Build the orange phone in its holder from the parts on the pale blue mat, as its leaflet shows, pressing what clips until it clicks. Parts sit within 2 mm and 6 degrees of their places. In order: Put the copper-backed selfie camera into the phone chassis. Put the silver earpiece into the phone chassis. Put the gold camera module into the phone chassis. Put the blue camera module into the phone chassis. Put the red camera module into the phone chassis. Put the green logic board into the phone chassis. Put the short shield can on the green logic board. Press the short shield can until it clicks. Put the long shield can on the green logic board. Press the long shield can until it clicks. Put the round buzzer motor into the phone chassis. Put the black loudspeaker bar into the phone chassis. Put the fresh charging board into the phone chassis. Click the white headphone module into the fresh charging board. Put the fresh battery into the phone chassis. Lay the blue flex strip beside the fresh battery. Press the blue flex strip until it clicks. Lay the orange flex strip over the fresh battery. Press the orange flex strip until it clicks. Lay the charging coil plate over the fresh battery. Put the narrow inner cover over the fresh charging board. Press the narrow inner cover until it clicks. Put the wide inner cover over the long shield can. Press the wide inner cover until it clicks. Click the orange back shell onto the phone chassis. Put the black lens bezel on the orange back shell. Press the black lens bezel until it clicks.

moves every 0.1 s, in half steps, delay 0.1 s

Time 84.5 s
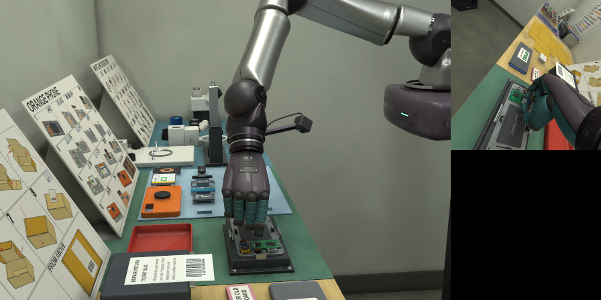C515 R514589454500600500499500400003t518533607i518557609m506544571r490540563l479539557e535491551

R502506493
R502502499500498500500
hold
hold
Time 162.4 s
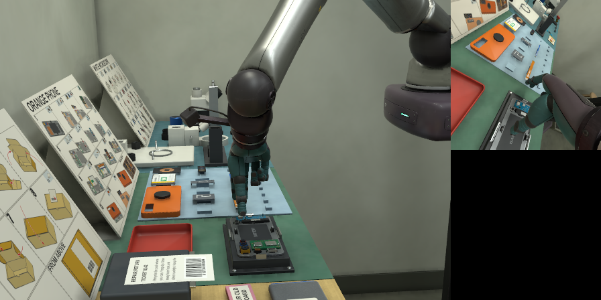C515 R508585482500599489499511599096t515488623i524606624m506606625r490540566l478539560e554469507

R496498525500488500500i500486501
R489496547501478502500t500512501i500489500m500488500
R485496569501466504500m500495500
R476496598501452504500t500501499i500497500m500495500
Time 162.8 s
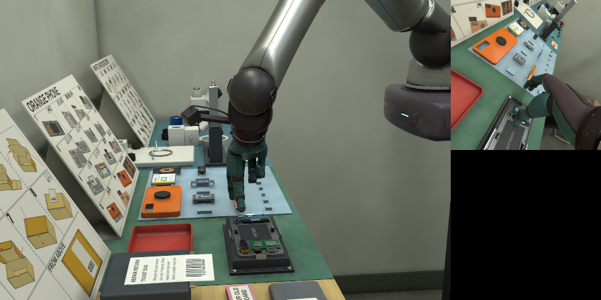C515 R507585485501599490492510599075t515503626i524591626m506594625r490540566l478539560e554468509

R471496619501440504500t500500498i500497500m500495500e514452555
R461498632502432506500t500496500i500498500m500497500
R454498634502428506500t500503500i500495500m500494500r500500498l500501498
R441498630502426506500t500500499i500501500m500499500r500500501l501500500
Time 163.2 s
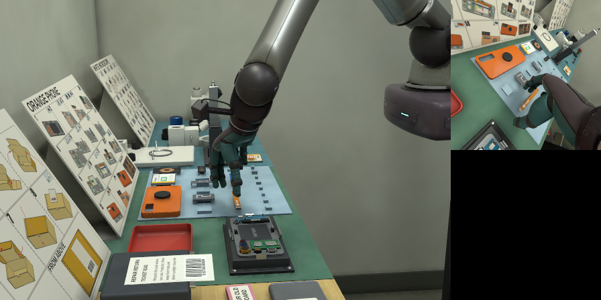C515 R502584504502600491459509591070t515504625i524588626m506589625r490540566l478539560e556460519

R432498627502426506500t500506500i500499500m500498500r500500499l501500499
R422498623505426507500t500500499i500502500m500502500r500500501l500500501
R411496618505426507500t500501500
R406496616505426507500l500500501e476518558
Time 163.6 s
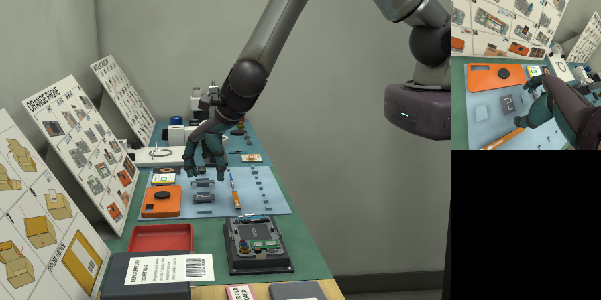C515 R488584530502600494419505559066t515506625i524587626m506587625r490540565l479539559e556456531

R404498614505428507500
R412502609507432506500
R418504601507436506500
R431510585505448507500
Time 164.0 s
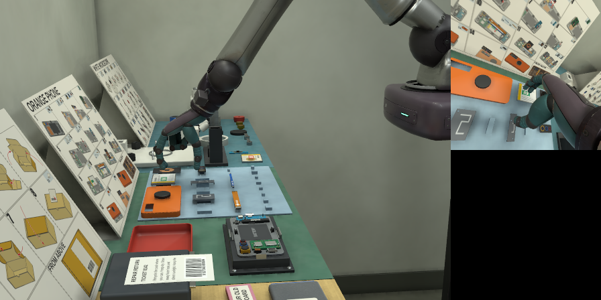C515 R474585547501600498403502524066t515506625i524588626m506588625r490540566l479539560e551460543

R444518568502460506500
R463522544500474506500
R477524524500484504500
R489520510
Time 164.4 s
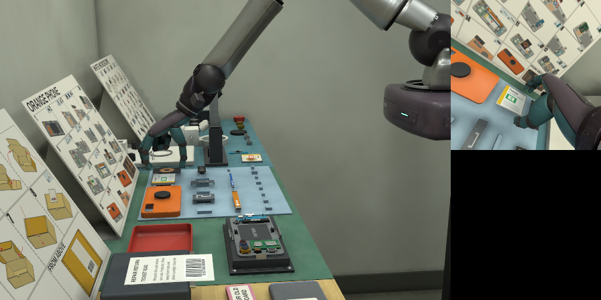C515 R463589560499600500400499495066t515506625i524588626m506588625r490540566l479539560e547468560

R495514504
R500508500
hold
hold
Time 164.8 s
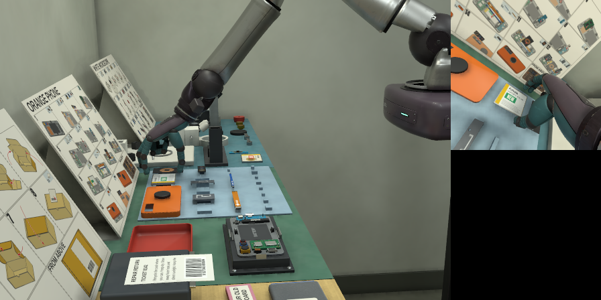C515 R462591561498600500400498493066t515506625i524588626m506588625r490540566l479539560e547472565

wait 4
R502498499
hold
hold
R504502499
R504506499
R504510499
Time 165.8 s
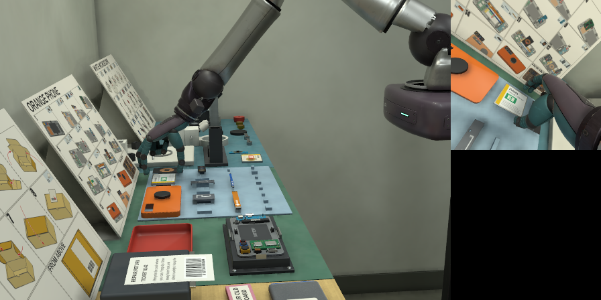C515 R462591561498600500400498493066t515506625i524588626m506588625r490540566l479539560e547472565

R504514500
R503514501
R503514501
R502508499
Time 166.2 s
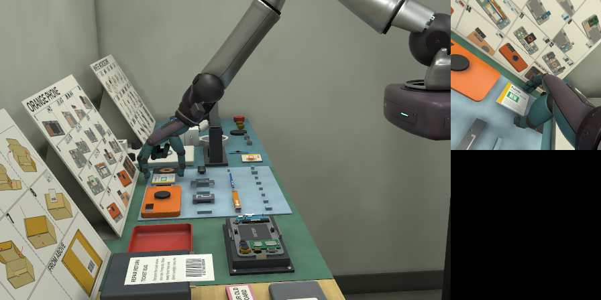C515 R462594561498600500400498493066t515506625i524588626m506588625r490540566l479539560e546474568

R502506499
hold
hold
hold
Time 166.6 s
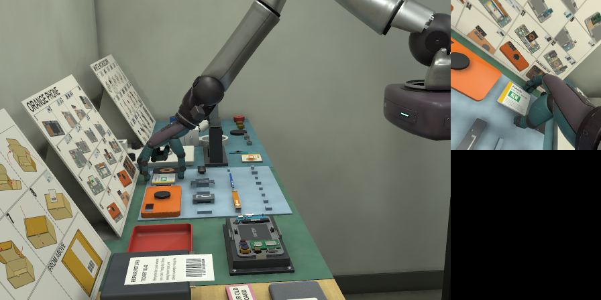C515 R462595561498600500400498493066t515506625i524588626m506588625r490540566l479539560e546475569

Rt500504500i500496500m500495500
hold
Rt500504500i500496500m500495500
Rt500504500i500496500m500495500
Rt500504500i500496500m500495500
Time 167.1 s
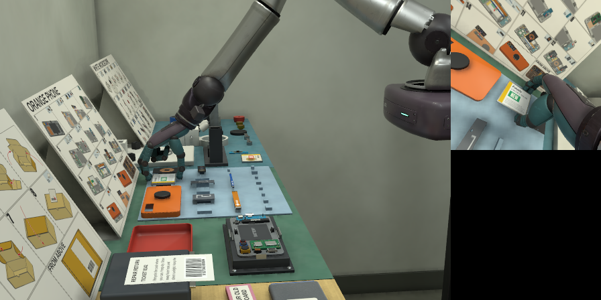C515 R462595561498600500400498493059t515510625i524584626m506583625r490540566l479539560e546475569

Ri500495500m500498500
Rt500499500i500499500m500501500
Rt500505499i500498499m500497499l500500499
Rt500511499i500496499m500494498r500500497l501500497
Rt501516498i499493499m500492498
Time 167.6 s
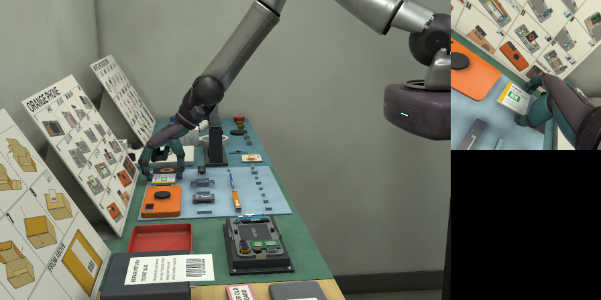C515 R462595561498600500400498493056t515510625i524581626m506581625r490540566l479539560e546475569

Rm500493499r500500497
Rt501516499i499492500m500492499r500500497l501500497
hold
R503496501m500491499r500500497
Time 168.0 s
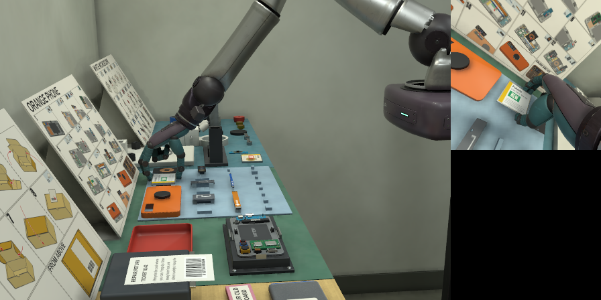C515 R462595561498600500400498493053t515512624i523581625m506580625r490540562l479539556e546475569

R503492501r500500497l500500498
R502484499
R504476499
R509468490r500501498l500501498
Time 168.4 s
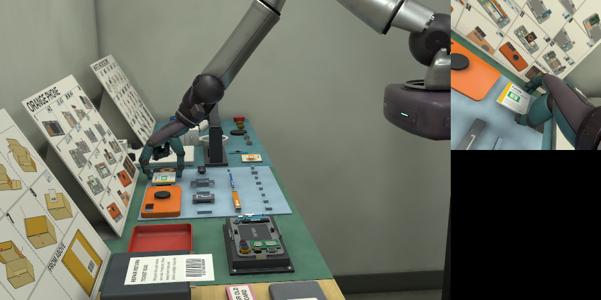C515 R462594561498600500400498493053t515512625i523580626m506580625r490540559l479539553e546474568

R519462482
R534462464
R547464449r499501499l500501499
R567474426
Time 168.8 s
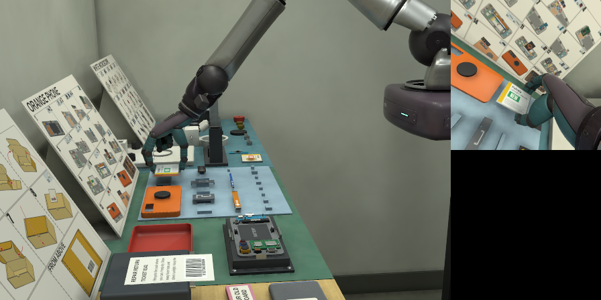C515 R466588557498600500400498493053t515512625i523580626m506580625r490541557l479540552e549468566

R582482410
R597492394t500516498r500502499l500501500
R603496385
R607498380
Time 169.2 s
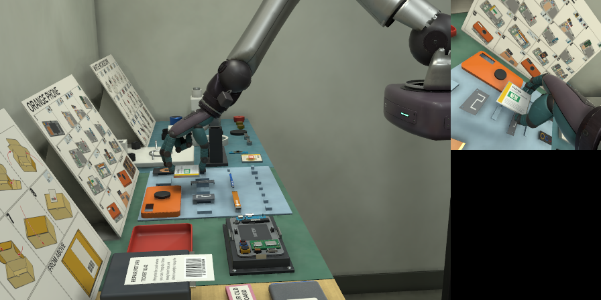C515 R480585540498600500400498493053t515512625i523580626m506580626r490542556l478541551e555463571

R606498378
R608498377
R606500378
R595500376e478504435
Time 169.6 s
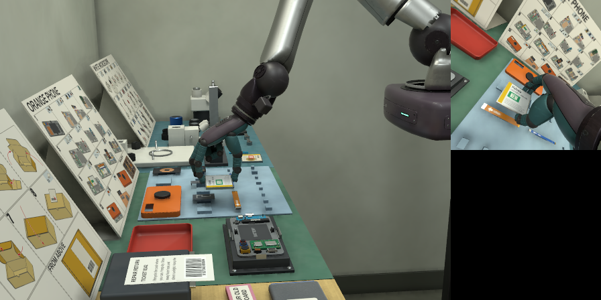C515 R499585518498600500400498493053t515512625i523580626m506580626r490543556l478542551e555461567

R581500372e472510425
R560500367499498498500e468518414
R544502364e468524407
R523504372e471530410
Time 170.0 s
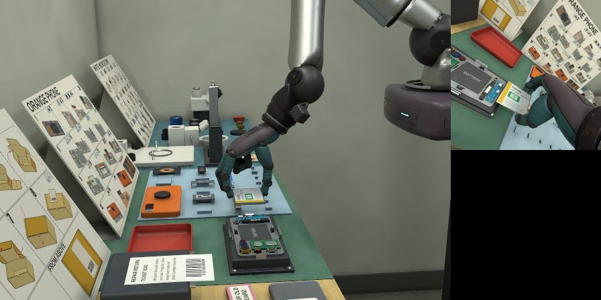C515 R512585495498600500400498493053t515512625i523580626m506580626r490543556l478542551e550463554

R509508386e474534418
R498508409e480532433
R496508431e483530449
R497508456e488522468
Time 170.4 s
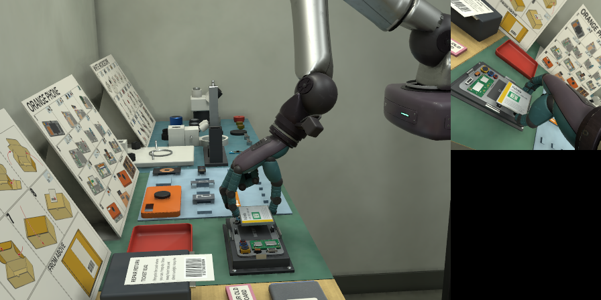C515 R514587475499600500400499493053t515512625i523580626m507580626r490543556l478542551e546468540

R498506477e493516481
Re495510493
hold
hold
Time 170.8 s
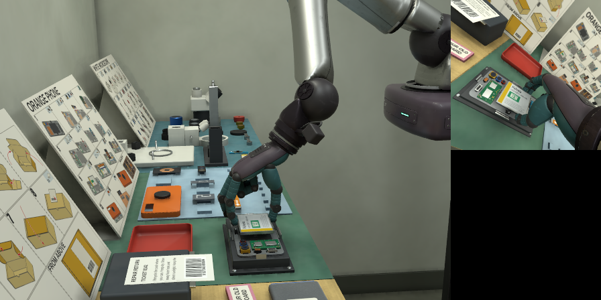C515 R513588471499600500400499492053t515512625i523580626m507580626r490543556l478542551e544471535

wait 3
Rt502515498i500493499m499492498
R501498504
hold
hold
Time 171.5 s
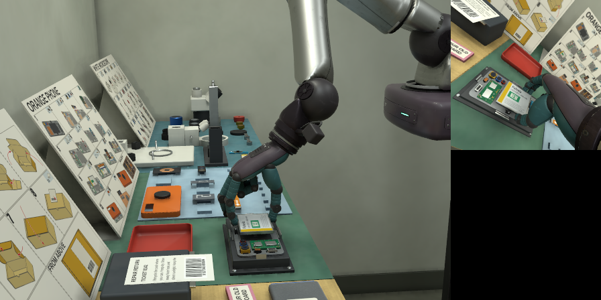C515 R513588471499600500400499492053t516512624i524580625m506580625r490543556l478542551e544471536

hold
R501500502500498500500
R501502502
R501506502500498500500t500516498
R501508502500498500500
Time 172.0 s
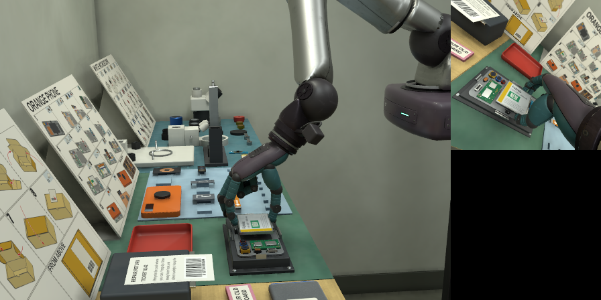C515 R513588471499600500400499492053t516511624i524580625m506579625r490543556l478542551e544471536

R500508500
R501506502
R503504501
hold
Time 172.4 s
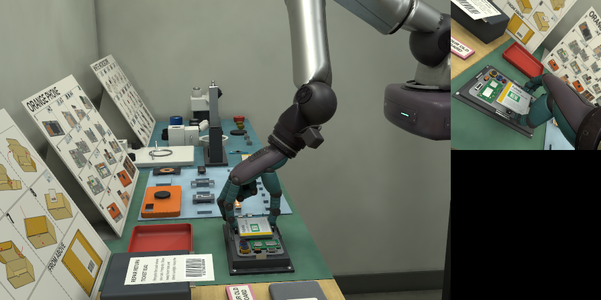C515 R513590471499600500400499491053t516512624i524580625m506579625r490543556l478542551e543472535

hold
R501502502
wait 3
Rt500508500i500497500m500496500
Rt500501500i500500501m500500501
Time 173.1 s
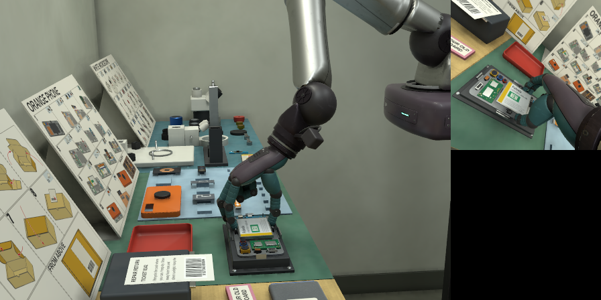C515 R513590471499600500400499491053t515512624i524580625m506580625r490543556l478542551e543473535

Rt500498500i500502500m500502500
Rt500496500i500504500m500504500
hold
hold
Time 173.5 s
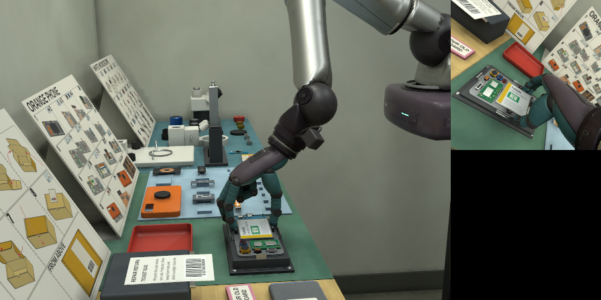C515 R513590471499600500400499491059t515508624i524582626m506581625r490543556l478542551e543473535

Rm500503500
hold
Ri500502500m500503501
R501498504
R501492504i500503500m500503501
R501486504i500503499
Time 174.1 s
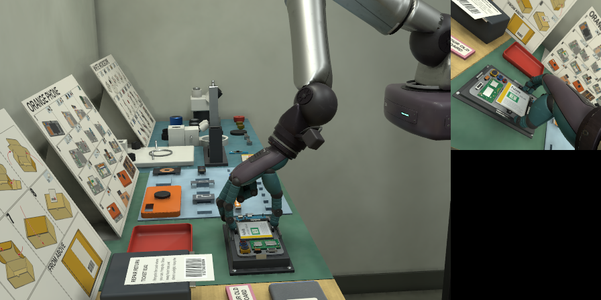C515 R513590471499600500400499491062t515507624i524584626m506584625r490543556l478542551e543473535

R504480505t500501500m500501500
R509476507m500499500r500499501l500499501
R519476517i500499500m500499499r500500503l500500503
R530480529t500501500r500499504l500499503
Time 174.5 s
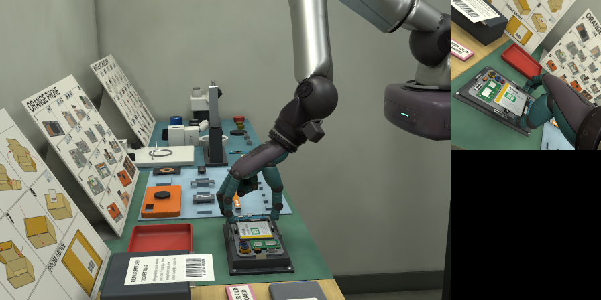C515 R514587472499600500400499491063t515507624i524586625m506586626r490542557l478541552e544470536

R535486536r500497504l501498506
R533490533r500498506
R523494521l500500503
Rl500500502
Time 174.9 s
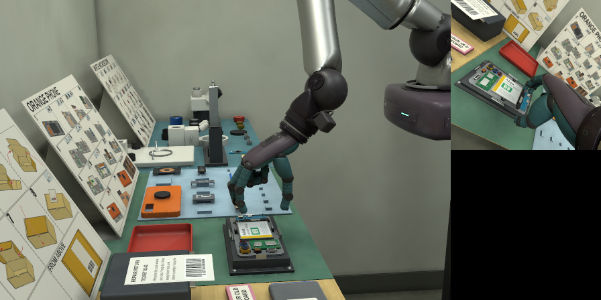C515 R519585477499600500400499491062t515508624i524585625m506585625r490540563l479539558e547466539

Rr500500502
R501500504
Rl501500501
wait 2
R503498501
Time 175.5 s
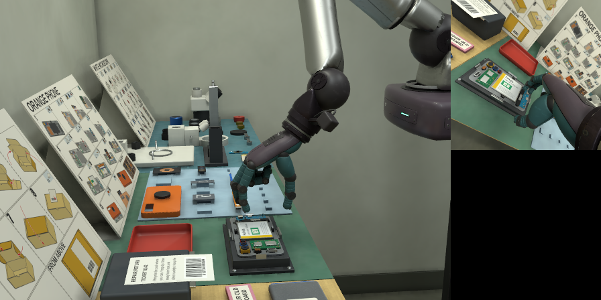C515 R520585478499600500400499491062t515508624i524585625m506585625r490540566l479539560e548465540

Rt500498500i499503501m500495499
Rt500492501i497510502m499479490
Rt500485500i494516500m499465472
Rt500483499i493516498m500466457
Rt500488498i494510497m500480465
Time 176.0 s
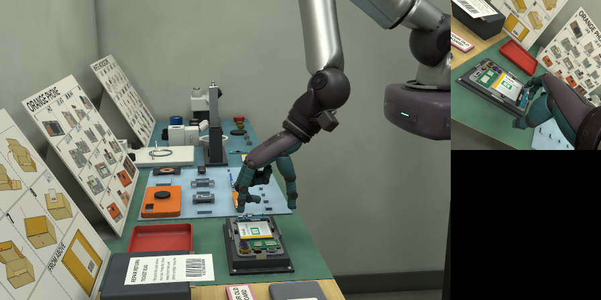C515 R520585478499600500400499491065t515497625i520598626m506556606r490540566l479539560e548465540

Ri498505498
Ri498502499m501498493
Rm501500495
Rt500505501i499494501
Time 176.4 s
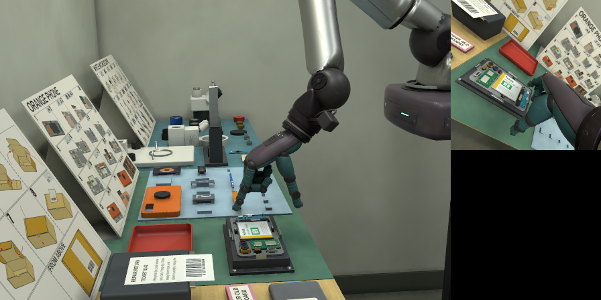C515 R520585478499600500400499491070t515488623i516603625m506543578r490540566l479539560e548465540

R501494504t500511501i500488501
R500490506t500514501i500488501m500500499
R500486517t500511498i500493499
R497484533t500510492i500492490
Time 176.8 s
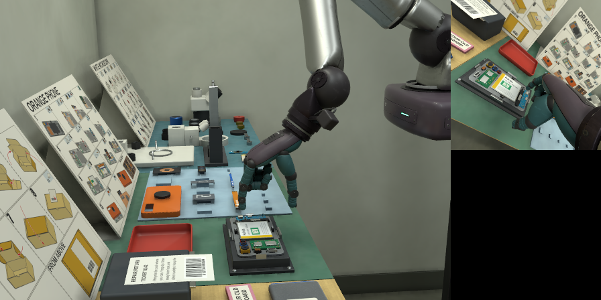C515 R520584478499600500400499491051t515501625i515591626m506544575r490540566l479539560e548465540

R495482555t500512484i500490485e518478544
R494484577t501510484i501490483e523474557
R492488599t501511489i501491490e528474571
R491492614t501512496i501490496e533474577
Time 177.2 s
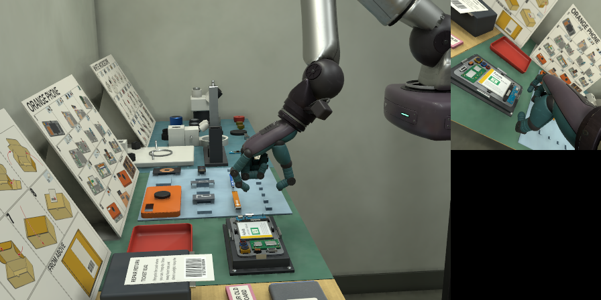C515 R519581486499600500400499491033t516514611i515579612m506544574r490540566l479539560e551461547

R489496626t501511499i502489499e537476582
R488498630502502499500t501510500i502488500e541478583
R486500631i501495500
R481498628i500495500
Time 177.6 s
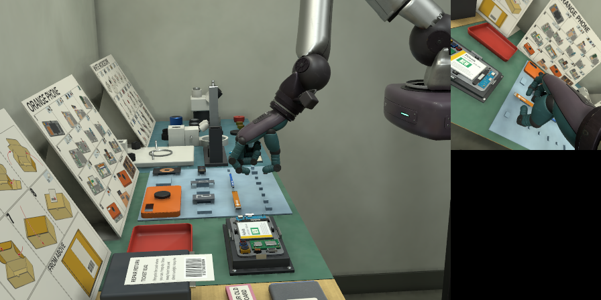C515 R516580510499600500400499491011t517528607i518565608m506544574r490540566l479539560e557456561

R479498627t500502500i500499500
R474498627500502500500t499496499i500496499m500500499l500500499e546494573
R470498626t500499500i500498500m499500500l500499500e543498570
R467498625t500500499i500498499m499500500l500499500e541502564
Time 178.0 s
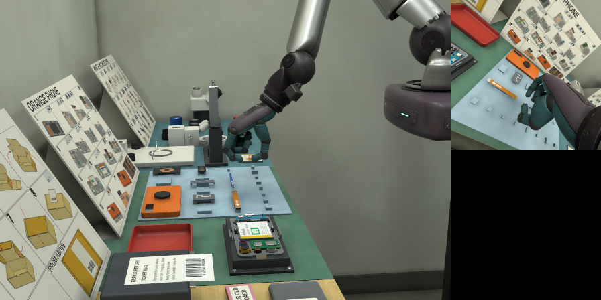C515 R512580533499600501400499492009t517529606i518562607m506543574r490540566l479539559e566454574

R466500621499502498500t501505499i501497499m500500498r500500498l500500499e535504555
R467504614t500501500i500499500m500500501r500500501l500501500e529510549
R470508598t500503499i500497499m501500500r500500499l500501499e518516542
R476516579t500501501i500502501m500500502r500500501l500500501e508522540
